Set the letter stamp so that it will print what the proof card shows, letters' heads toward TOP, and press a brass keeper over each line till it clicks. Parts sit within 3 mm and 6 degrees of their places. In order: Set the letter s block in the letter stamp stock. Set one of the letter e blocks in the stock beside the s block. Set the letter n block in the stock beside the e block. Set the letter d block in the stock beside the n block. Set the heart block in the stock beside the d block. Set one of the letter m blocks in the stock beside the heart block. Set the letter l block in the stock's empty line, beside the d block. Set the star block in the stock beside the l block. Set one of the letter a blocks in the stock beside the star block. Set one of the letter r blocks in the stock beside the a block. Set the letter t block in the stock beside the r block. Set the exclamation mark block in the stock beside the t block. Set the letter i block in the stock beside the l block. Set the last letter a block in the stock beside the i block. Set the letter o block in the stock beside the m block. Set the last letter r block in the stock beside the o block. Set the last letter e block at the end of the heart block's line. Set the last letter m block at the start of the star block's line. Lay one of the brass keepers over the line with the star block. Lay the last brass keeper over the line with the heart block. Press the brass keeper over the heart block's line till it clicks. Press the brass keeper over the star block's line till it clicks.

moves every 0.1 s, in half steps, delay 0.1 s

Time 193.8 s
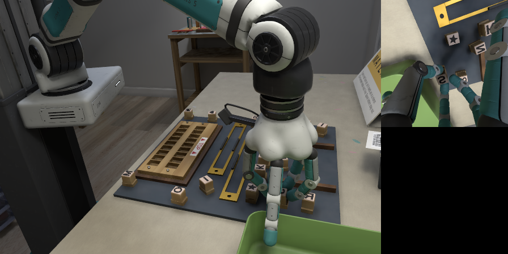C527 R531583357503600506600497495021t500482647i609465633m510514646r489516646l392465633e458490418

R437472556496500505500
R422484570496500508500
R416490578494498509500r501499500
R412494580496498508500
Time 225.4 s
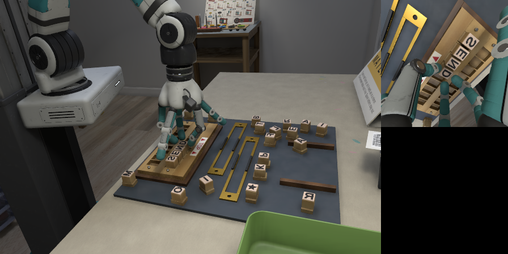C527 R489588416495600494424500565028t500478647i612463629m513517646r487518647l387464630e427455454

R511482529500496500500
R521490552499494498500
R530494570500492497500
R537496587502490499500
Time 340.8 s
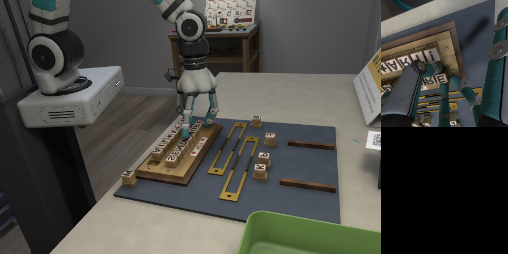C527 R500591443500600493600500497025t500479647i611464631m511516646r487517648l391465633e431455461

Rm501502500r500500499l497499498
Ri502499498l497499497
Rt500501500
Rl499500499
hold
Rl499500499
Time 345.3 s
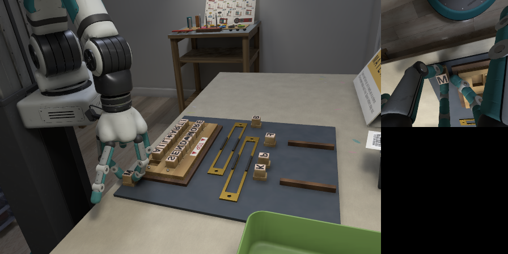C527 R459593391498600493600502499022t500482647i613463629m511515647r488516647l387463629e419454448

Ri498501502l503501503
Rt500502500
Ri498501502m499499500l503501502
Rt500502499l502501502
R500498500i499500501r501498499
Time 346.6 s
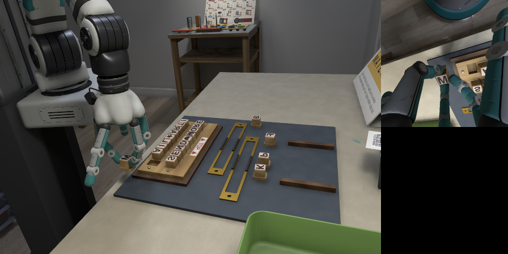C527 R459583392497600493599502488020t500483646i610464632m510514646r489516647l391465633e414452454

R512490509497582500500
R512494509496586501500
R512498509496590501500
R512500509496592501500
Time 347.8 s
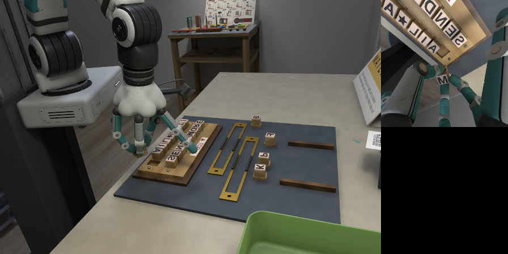C527 R467580398485599508441498419020t500483646i610464632m510514646r489516647l391465633e421454449

R512502509502598503500
R509504508502588503500
R506508508504572502500
R504508505503550500500
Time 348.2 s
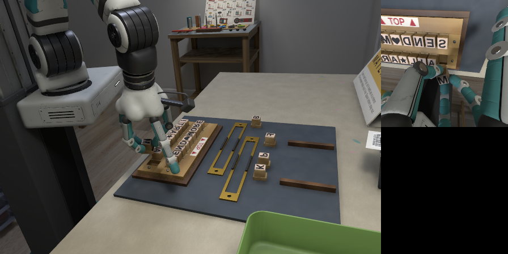C527 R470581400492598518402496478020t500483646i610464632m510514646r489516647l391465633e422455447

R502506503501530502500
hold
R500500500
hold
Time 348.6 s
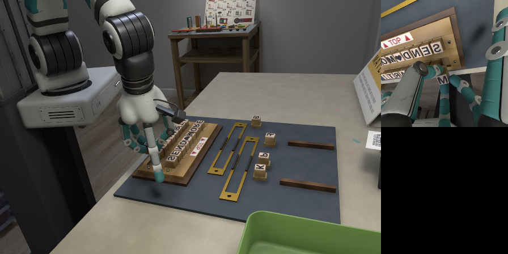C527 R471582401496598521400495504020t500483646i610464632m510514646r489516647l391465633e422455446

hold
R499512498
R499526498501500502500
R500528500
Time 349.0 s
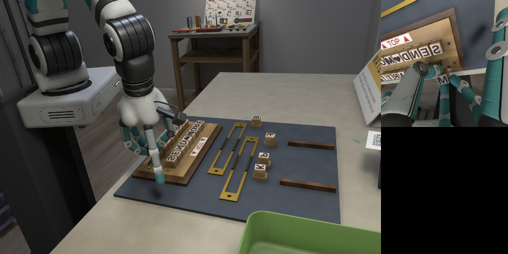C527 R471584400496598521400495504020t500483646i610464632m510514646r489516647l391465633e423456445

R500520500
R498514501
R498508501
R500504497
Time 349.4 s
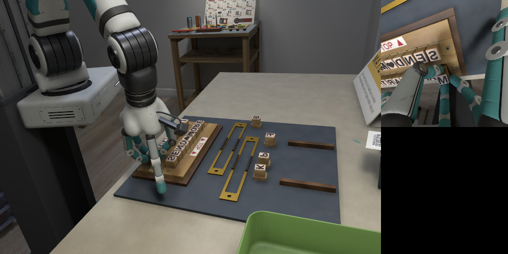C527 R471589400495597522400494504020t500483646i610464632m510514646r489516647l391465633e425457442

R501500494499500498500
R499502498492500496500
R496504505484500495500
R497508510478500494500t500501500
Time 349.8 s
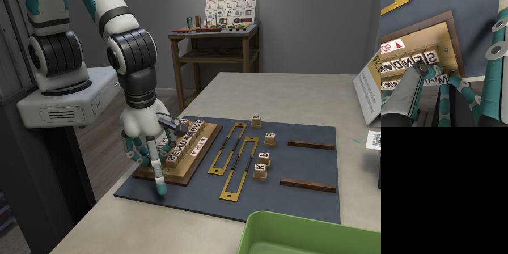C527 R471590400497598518400496504020t500483646i610464632m510514646r488516647l391465633e425457442

R498508511476500495500
R499504508485500496500t500501500r500499500
Rt500500499r500501500
Rt500499499m501501500r499501500
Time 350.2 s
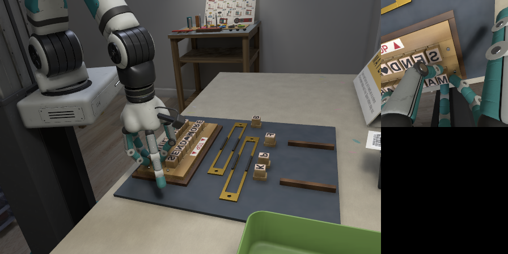C527 R471591401500600505400500504021t500482647i610464632m510514646r488517647l391465633e422455448

R499500498
Rt500498500m501502500r499501500
Rt500498500m502502500r499502500
Rt500497500i501500499m502502500r499501500l498499498
Ri502499498l497499497
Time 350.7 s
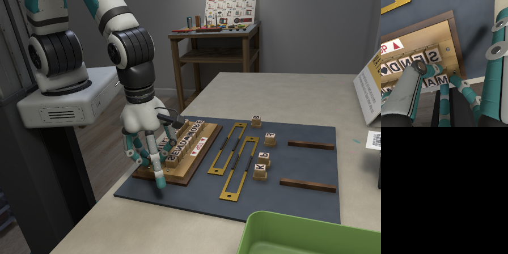C527 R471591401500600505400500504025t500480646i610464632m512516646r487518647l391465633e422455448

Rm501501501r500499500l497499497
Ri503499497
Rl498499499
hold
R500498500
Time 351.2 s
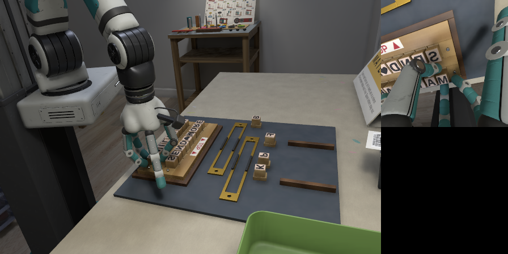C527 R471591401500600505400500504028t500478646i611464631m513517647r487518647l387464629e422455448

R500492500i503499497
R498484501l499500499
R497476500
R500470500500498500500
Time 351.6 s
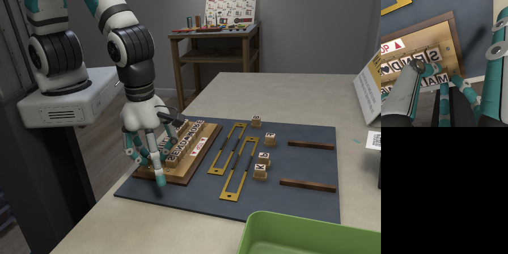C527 R471590401500600505400500504028t500478646i611464631m513517647r487518647l389464631e421454449

R507472500500486500500
R517480500498470501500t500501501i501500499m498498500r501498500
R530488500498448501500t500504501m496496500r503496500
R543492501500428500500m496495500r503496500
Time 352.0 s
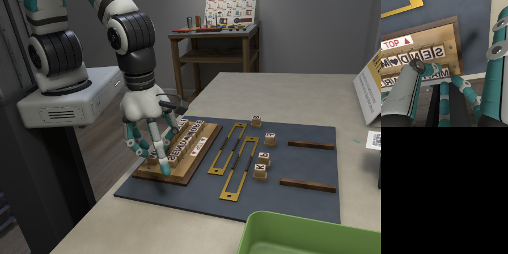C527 R473584401499600504400499493027t500478646i612464630m513517647r487517647l389464631e419454451

R553494501499412498500t500506500r504495500
R559496499499400498500t500502499m499498499r501498499l499499499
R559498499499396498500t500502499i501500499m499498499r501498499l500500499
R559500499500398497500t500501499i502499498r501499499l498499498
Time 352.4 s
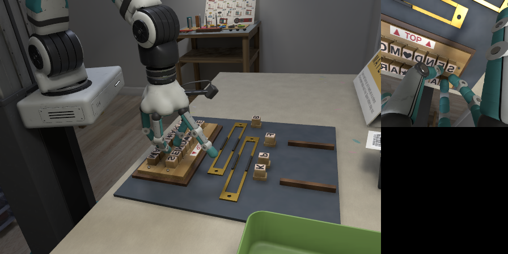C527 R484583401497600502424499435015t500484647i611464631m509513647r491513647l389464631e425455449

R560500500500398497500t500502500i501499498r501499500l500500499
R560498500500396497500i501499499m499499500l501500501
R559498499500396497500t500501500i501500499l503501502
R557500500500398497500i504499496m500500501l498500499
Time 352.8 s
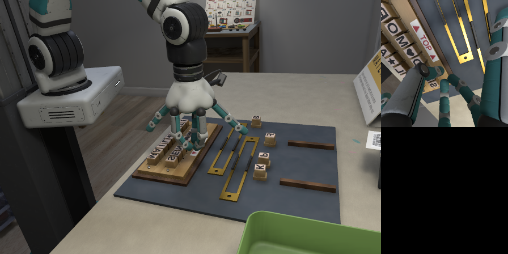C527 R497583401497600500492500400012t500486646i609464632m508511646r491512646l389464630e433458447

R557500500500398497500m500501500
R557502500500398497500l498499498
R553508498500406497500
R547514500502418499500l499499499
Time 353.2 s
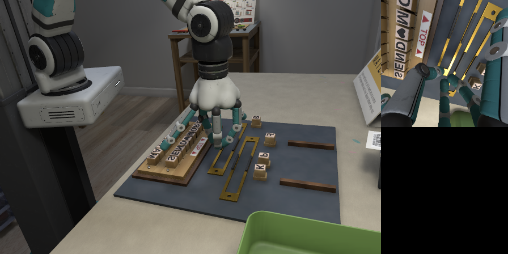C527 R510584401499600499564500423012t500486646i610464632m508511646r492511646l388464630e440462444

R533518501502438499500l497499497
R520520500502460499500
R510512500500480497500l498500498
hold
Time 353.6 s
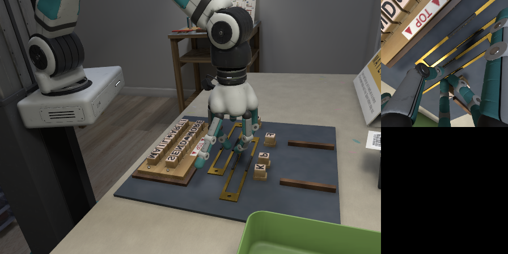C527 R518588400499600500592501461012t500486646i610464632m508512646r492511646l388463630e446466442

hold
R497498500500500500500
Rl497499497
R498502501
R500514500
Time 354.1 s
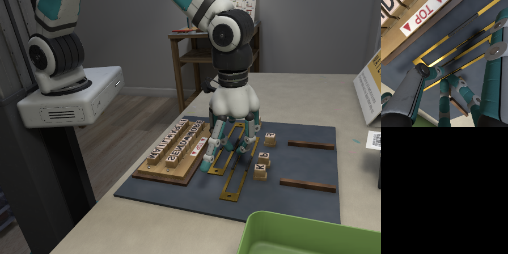C527 R519588400500600500593500464012t500486646i610464632m508512646r492511646l389464631e447466442

R500526500
R499528498l498499498
R497524500
R498516501
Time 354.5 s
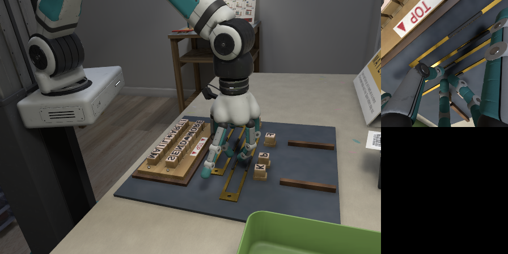C527 R519593400500600500593500464012t500486646i610464632m508512646r492511646l388464630e449468441

R498510501l500500499
hold
hold
Rt500501500i503499497m500499500r501499500
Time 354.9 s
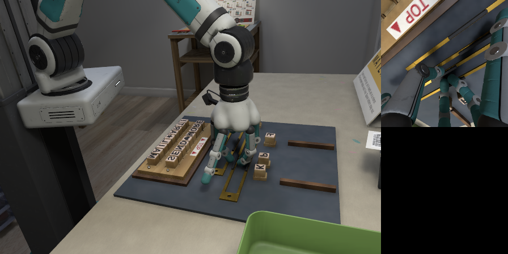C527 R519596400500600500593500464012t500486646i610464632m508512646r492511646l389464631e450469440

Rt500500501r501500500l497499497
Rt500503498i501500499m498497498r502498498l498499498
Rt500501500i503499497m500499500r500499500l496499496
Rr499500500
Rt500502499i502499498m499498499r501498499l497499497
Rt500505498i498501501m497497498r503497498l501500501
Rt500501501i503499497m499499501r501499501l496499496
R500500500t500499500m499500500r500501500l496499496
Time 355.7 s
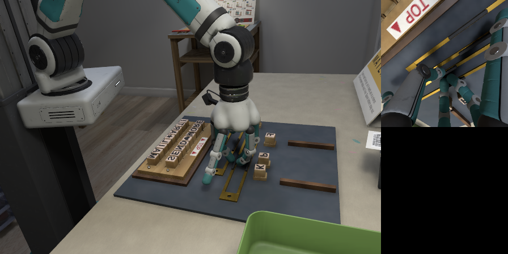C527 R519596400500600500593500464006t500489645i608465633m507509645r493509645l392465633e450469440

Rt500502498i503499498m498498498r501499498l499499499
Ri498501502r502499498l502500502
R498498497t500504498i495502504r502498499l504501503
R497498492500502500500t500503499i495502504m498499499l505502504
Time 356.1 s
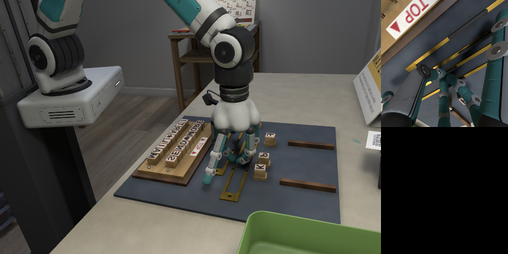C527 R519596400500600500593500464004t500490645i609465633m507508645r493508644l392465634e450469440

R495498484i496501503l504502503
R493498478500504500500i495501504l505502504
R491500472500506500500i495501503l505501503
R488500467500506500500i497501502
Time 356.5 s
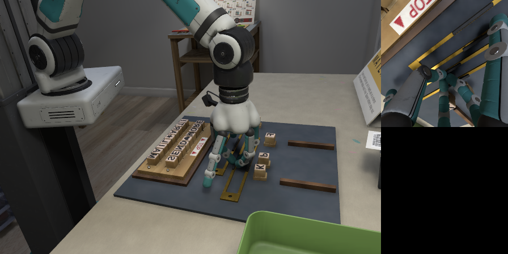C527 R518596398500600500593500462002t500493644i603466637m507507645r493507645l397467638e450470439

R487502462500506500500
R485502459499508498500i497501501l503501502
R484502455499508498500l504502502
R482498456498508501500i497501502
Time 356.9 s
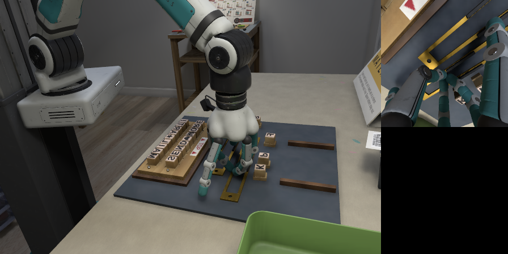C527 R516596390500600500591500458002t500493644i599468640m507507645r493507645l402468640e449471435

R483498458498508501500t500496503i516495488m501503502r500503502l484495488
R485498459500508500500t500496502i516495488m501503501r500503501
R485498464500506500500t500500501i509497493m498499499r502499499l490497492
R485498466500506500500t500503498i496501503m497497498l502501501
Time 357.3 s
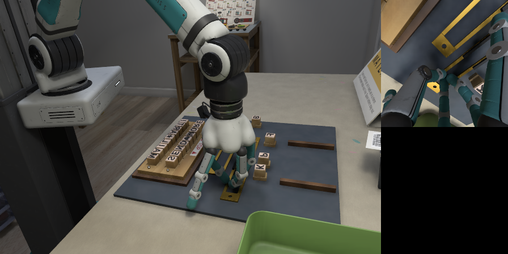C527 R512596380500600500588500452006t500491645i608465633m508509646r493509646l392465634e449472431

R489498471i494502505l506502505
R491498477499504498500i494502505l506502505
R494498485t500501500i494502505l506502505
R496498491500502500500i495502504l505501504
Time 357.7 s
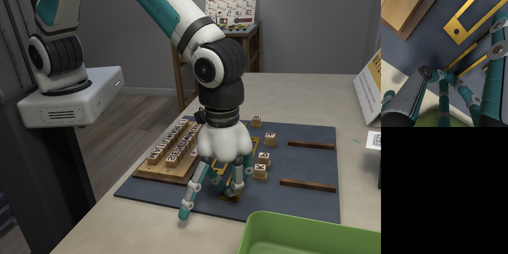C527 R510596374500600500586500449002t500493644i605466636m507507645r493507645l395466636e448474428

Rt500498501i499500500m499501500r501501500l500500499
Rt500493502i507498495m501504501r499504501l493498494
Rt500491502i512496490m503506502r497506502l489496491
Rt500492502m503506502
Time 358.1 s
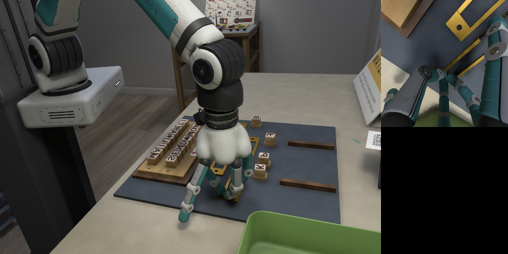C527 R510596373500600500586500449004t500491645i603466637m507508645r493508645l397467637e448474427

Rt500496501r498505502l495498495
R498498501m502504501r498504501
R498492501m502504501l499500499
R498482501m502504501r498503501
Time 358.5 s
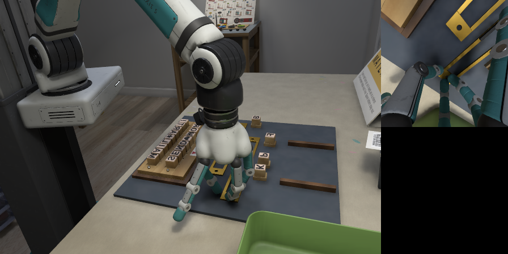C527 R510596373500600500586500449015t500483647i612463630m509512646r491512646l390464631e448474428

R497466500m500501501r499501501l498499498
R497456500m500499500r500499500l496499497
R498454501
R500456500l498500498
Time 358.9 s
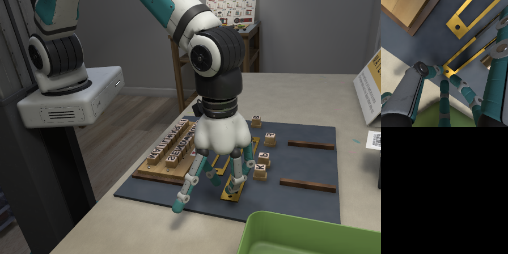C527 R509590373500600500586500449019t500483647i612463629m510515647r490514647l389464631e446471429

R498472501m499499500l499500499
R498488501
R498498501
hold
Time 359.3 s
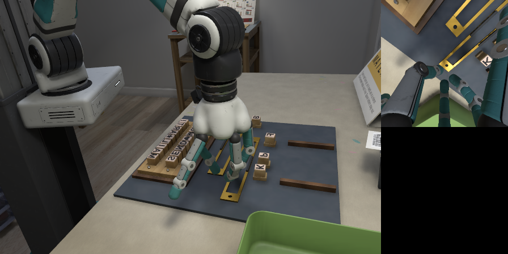C527 R509584373500600500586500449018t500483647i612463629m510513647r490514647l387464629e444469431

R500500503t500502500m499498500r501499500
R503502518500498500500t500502499m498498499r502498499l501500501
R509506536500494500500t500506497i495502504m497496497r503496497l505501504
R519510558500490500500t500501500i501500500m499499500r501500500l500499500
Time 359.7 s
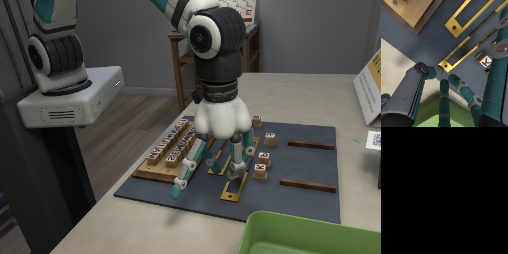C527 R510584374500600500586500449015t500485646i612463629m509512647r491513646l387464629e444469431

R527514580500486500500t500502499i500500501m499498499r501499499l501500501
R528514589500484500500t500502499i496501504m498497499r502498499l506502505
R527514587500484500500t500499501i501500499m501501501r500500501l499500499
R520512567500488500500
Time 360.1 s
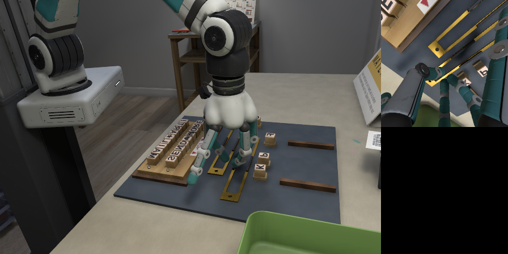C527 R515587389500600500591500458009t500488645i611464631m507510645r492511645l390464632e446468437

R512508546500492500500
R505502524
R502498506502498499500
hold
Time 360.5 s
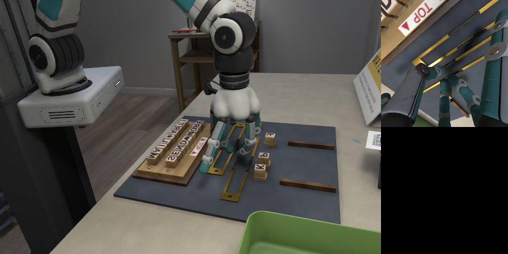C527 R519589400499600499593500464012t500486646i610465632m508511647r492512647l388463630e448467442

hold
R497512500
R500524500
R500526500
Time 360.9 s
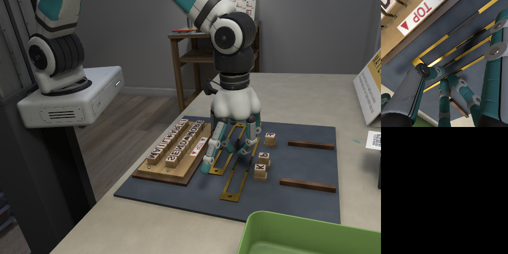C527 R519590400500600500593500464012t500486646i610465632m508511647r492512647l388463629e448467441

R500522500
R497516500
R497512500
hold
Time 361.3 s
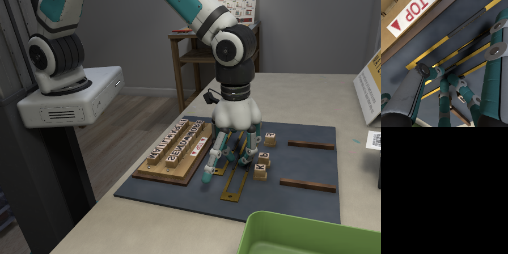C527 R519596400500600500593500464012t500486646i610465632m508511647r492512647l388463629e450469440

hold
R498498501t500501500m499499500r501499500
Rr500499500
Rt500504498i502499498m497497498r502497498l502501502
Rt500505497i499500501m497496497r503496497l506502505
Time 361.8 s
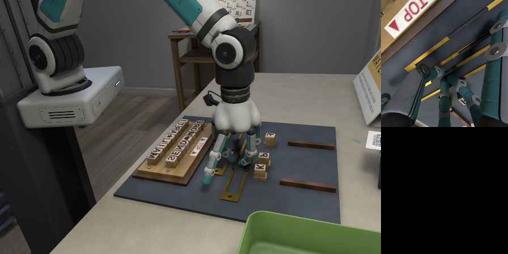C527 R519597400500600500593500464010t500487646i610465632m508510647r492511647l388463629e451470440

Ri496501503
Ri495501504r502498499l506502505
Ri495501504l506502505
Ri495502504l506502505
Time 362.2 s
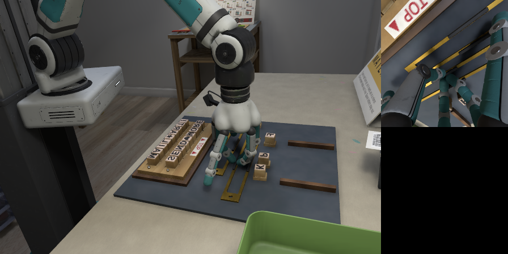C527 R519597400500600500593500464005t500490645i605466636m507508645r493508645l394465635e451470440

Ri497501502l506502504
Rl506502504
Ri499500501
R499498498i497501502l504502503
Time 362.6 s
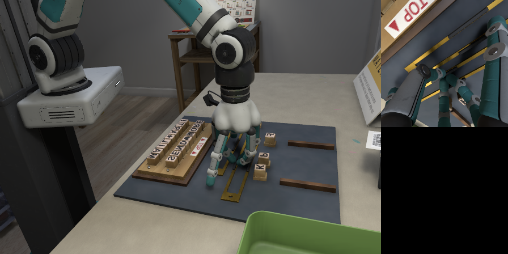C527 R519597400500600500593500464005t500490644i602467639m507508645r493508645l401468640e451470440

R499498496i497501502l503501502
R497498492i499500500
R495498486499502498500i499500500
R492498479499504498500i498501501
